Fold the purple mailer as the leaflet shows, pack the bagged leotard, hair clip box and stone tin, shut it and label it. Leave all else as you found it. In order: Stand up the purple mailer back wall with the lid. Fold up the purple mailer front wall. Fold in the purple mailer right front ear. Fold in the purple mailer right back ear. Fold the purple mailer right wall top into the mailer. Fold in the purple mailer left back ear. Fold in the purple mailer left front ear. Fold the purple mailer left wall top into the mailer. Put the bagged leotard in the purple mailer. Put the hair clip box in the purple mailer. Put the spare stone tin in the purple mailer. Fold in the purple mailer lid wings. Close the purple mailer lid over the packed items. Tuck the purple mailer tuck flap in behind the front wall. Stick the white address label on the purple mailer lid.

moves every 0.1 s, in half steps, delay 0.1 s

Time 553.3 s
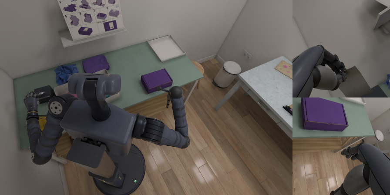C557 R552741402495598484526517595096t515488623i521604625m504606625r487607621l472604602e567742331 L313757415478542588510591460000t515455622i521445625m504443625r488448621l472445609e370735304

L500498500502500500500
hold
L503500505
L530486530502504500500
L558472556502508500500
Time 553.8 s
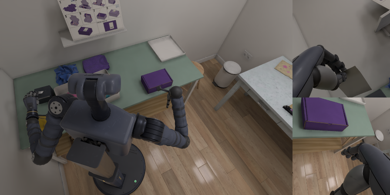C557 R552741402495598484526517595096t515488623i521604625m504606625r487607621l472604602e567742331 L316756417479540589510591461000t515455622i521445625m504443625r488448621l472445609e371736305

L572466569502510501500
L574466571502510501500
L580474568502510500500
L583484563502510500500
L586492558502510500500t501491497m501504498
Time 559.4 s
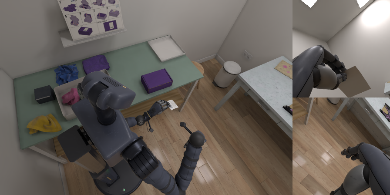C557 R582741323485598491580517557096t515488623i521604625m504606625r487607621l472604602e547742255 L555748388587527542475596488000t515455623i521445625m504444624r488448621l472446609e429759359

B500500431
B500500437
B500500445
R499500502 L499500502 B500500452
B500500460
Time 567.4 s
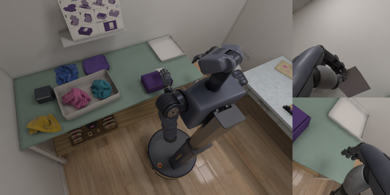C557 R617741488506598484460517590096t515488623i521604625m504606625r487607621l472604602e675742442 L549748474476527593507596474000t515456623i521445625m504444624r488448621l472446609e553759344

hold
hold
L500500500
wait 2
R482506504500484500500e517484510 L500504500
R465514510498468500500e530466524 L500508500e488502501
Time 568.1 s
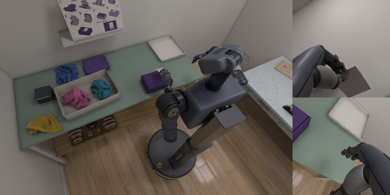C557 R617741488506598484459517590096t515488623i521604625m504606625r487607621l472604602e676741443 L549748474476527593507596474000t515456623i521445625m504444624r488448621l472446609e553759344

R462518513498462500500e532458530 L500510500e482504502
R460518512498462500500e525460529 L498510500e484504502
R460518512499462502500e506476525 L498508500e486504501
R462518511499462502500 L500508500e486502503
R459518510497462503500 L500508500e484502504
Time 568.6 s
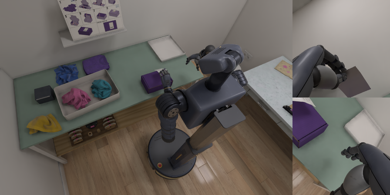C557 R607746491512598485431519570096t515488623i521604625m504606625r487607621l472604602e679733450 L549750474475527593506596474000t515456623i521445625m504444624r488448621l472446609e549760344

R460516512499464502500 L500510500e484502502
R460516512499464502500 L500512500
R462516511498462500500 L498510500
R462518511498462500500 L498508500
R462518511499462502500 L500508500
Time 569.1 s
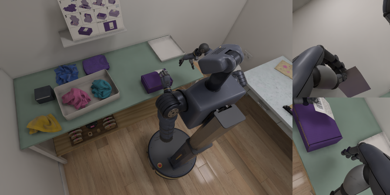C557 R596751494516598488411519540096t515488623i521604625m504606625r487607621l472604602e671734456 L549753475476527593507596474000t515456623i521445625m504444624r488448621l472446609e546760345

R459516510499462502500 L500508500
R462516511498464500500 L500508500
R462518511498464500500 L500508500
R462518511499464502500 L500510500
R462516511499462502500 L500510500
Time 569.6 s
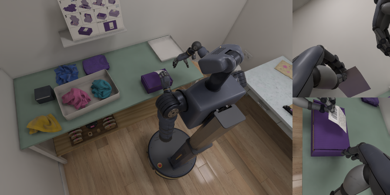C557 R586756497518598492402519506096t515488623i521604625m504606625r487607621l472604602e660733462 L549755475475527593506596474000t515456623i521445625m504444624r488448621l472446609e545760345

R462516511500462500500 L500510500
R462516511500464500500 L500508500
R462518511498464500500 L498508500
R461518509499462502500 L500510500
R463516509499464502500 L500510500
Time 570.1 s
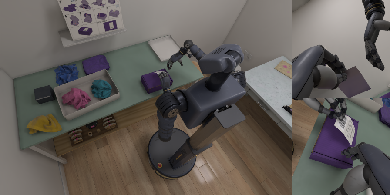C557 R575761501520598497406518472096t515488623i521604625m504606625r487607621l472604602e646730467 L548758475475527593506596474000t515456623i521445625m504444624r488448621l472446609e544761346

R479508505498478500500 L500504500500502498500
L500500500
R500500500 L502500500500500500500
L502500500
L500502500
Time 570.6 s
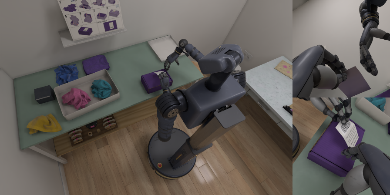C557 R571762502520598499410517459096t515488623i521604625m504606625r487607621l472604602e642729469 L549759475476527593507596474000t515456623i521445625m504444624r488448621l472446609e544761346

R500500500 L497512505
L496524511500498500500
L497530513
L496532511498498500500
L499532502
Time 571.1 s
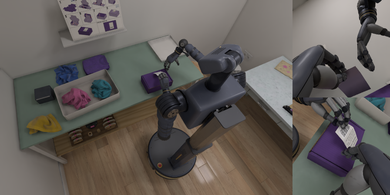C557 R571762502519598499410517459096t515488623i521604625m504606625r487607621l472604602e642729469 L548764477475527593507596474000t515456623i521445625m504444624r488448621l472446609e543761350

R493502497 L503530493
R464516480 L505530488
R434532462502498501500 L505532488
R428538457 L502534491
R443536466 L501532494
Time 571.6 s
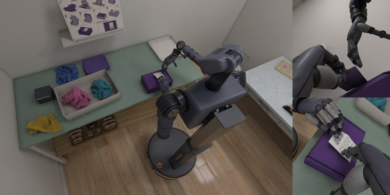C557 R562767496519598500411517459096t515488623i521604625m504606625r487607621l472604602e635731467 L549773475475528593507596473000t515456623i521445625m504444624r488448621l472446609e542761350

R471534480 L501518498
R494532491 L502506500
R505530495
R503528495
R501518498
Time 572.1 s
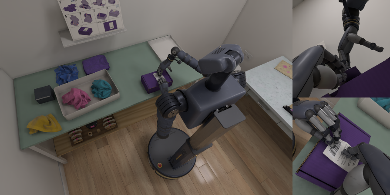C557 R556776492518598500410516459096t515488623i521604625m505605625r487607621l472604602e633734464 L549777475475528593507596473000t515456624i521445625m504445624r488448621l472446609e542761351

Lt502489496m500502499
Rm499502501
R504512499m499503501
Lt501492497i500507497
R505512495m498504501 L500496500t500497499i500503499m500501500
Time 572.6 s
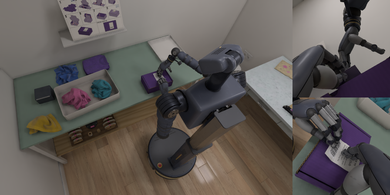C557 R556776492516599500410515459096t515488623i521604625m505605625r487607621l472604602e634735464 L549777475475528593507596473000t515457624i521445625m504445624r488448621l472446609e542761351

R508512490 L500494500t500501500i500499500m500499500r500499500l500499500
R509512488 L500494500t500501500i500497500m500497500r500498500l500497500
R507512488m501504500 L500496500t500498499i500499500m500499500r500499500l500499500
R505512488m502504500 L500496500t500499499i500499500m500499500r500498500l500499500
R504512493 L500496500t501502499i500496500m500496500r500496500l500496500
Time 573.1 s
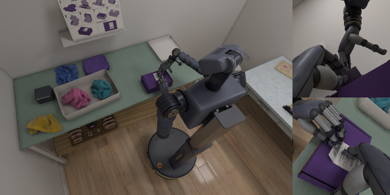C557 R557776491516599500410515459096t515488623i521604625m501606625r487607621l472604602e636736463 L549775475475528593507596473002t514460625i521443625m504444624r488446621l472445609e542761351

Rm503503501 L500494502t501509499i500492500m500493500r500491500l500493500
L500494500i500496501m500497501r500495501l500493500
Rm504503501 L503496495t502511499i500495500m500495501r500493501l500492500
L504496491t502509500i500497500m500495501r500494500l500493500
Rm505503500 L507496486t502508500i500496500m500495500r500494500l500494500
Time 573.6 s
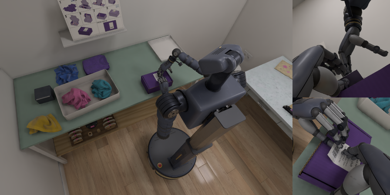C557 R557776490516599500410515459096t515488623i521604625m502607626r487607621l472604602e636736463 L549774475475528593507596473021t514472624i521436625m504437625r488437622l472435609e542761350

L508498484t502506500
hold
Rm501502500 Lt502502500
Rm500501500 Lt502501500
Lt503500500
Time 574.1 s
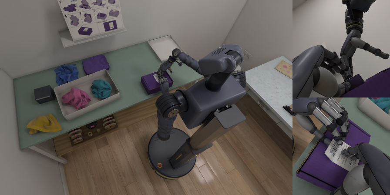C557 R557776490516599500410515459096t515488623i521604625m506608625r487607621l472604602e636736463 L550773473475528593507596473029t514477624i521433625m504433625r488432622l472430609e543761348

Rm499501501 L503502495t503502500i500497500m500497500r500497500l501497500
L507498486
Rm498501501 L513496476t503505500i500495500m500495500r500496500l500496500
L516492472t502503500i500497500r500497500
Rm497500501 L504490472500498500500e500496473
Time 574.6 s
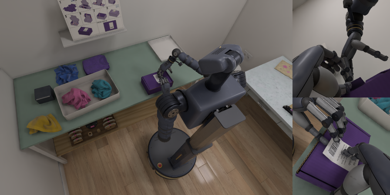C557 R557776490516599500410515459096t515488623i521604625m506608625r487607621l472604602e636736463 L552772468475528593507596473038t517481624i521428625m504428625r488428622l472426609e544760344

Rm497499501 L469490474496490499500t498499500l500499500e502494467
L433490470491480496500t498497500e514490456
L417488468486476495500
L419490470486478495500
Rm497499501 L444506489493486497500
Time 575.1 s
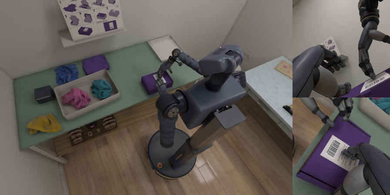C557 R557776489516599500410515458096t515488623i521604625m505607625r487607621l472604602e636736463 L536769460462537585515593466036t515479624i521428625m504427625r488427622l472425609e548758333

L474524510498494499500
L487532522
L491530521
L495518514
Rm499498501
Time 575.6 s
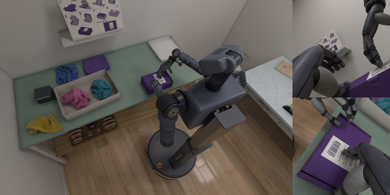C557 R557776489516599500410515458096t515488623i521604625m502607625r487607621l472604602e636736463 L532774462460538583516593466031t515474623i521428625m504427625r488427622l472425609e547759337

Lt501505501
Lt501507501
R499512504m500498501 Lt501508501
R485508516m501498501
R468504528501502494500 Lt501509501
R460504538m499500500 Lt501509501
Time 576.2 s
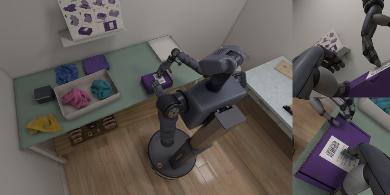C557 R554776492517599500410515459096t515488623i521604625m505604626r487607621l472604602e631734464 L532774462460538583516593466032t514475624i521428625m504427625r488427622l472425609e547759337

R466506541 Lt502510501
R500506537m498502500 Lt502510501
R532506530 Lt501511501
R545506516m498500500
R545506498m498496501 Lt499512501
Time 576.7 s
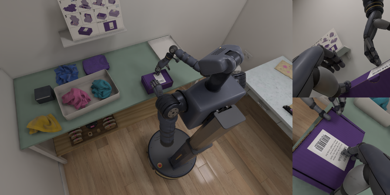C557 R555775499518598500410516459096t515488623i521604625m503610625r487607621l472604602e630732466 L532774463460538583516593466034t516476624i521428625m504427625r488427622l472425609e547759337

R535506473m499495501
R527506459m500495501 Lt500512501
R525506451m501496501 Lt500512501
R525506451m502496501
R527506450 Lt500513500
